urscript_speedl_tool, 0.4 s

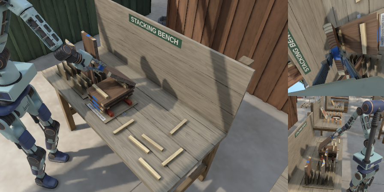R -250 816 1100, 54 69 49, -50 73 -47, 23. Base. Camera 1144, 1 69 72, 100 -1 0

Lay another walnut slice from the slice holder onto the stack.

speedl(in_tool([-0.002, 0.177, 0.015, 0.72, -0.02, 0.00]), a=5)
rq_move(255)
set_base([0.000, 0.000, 0.000])
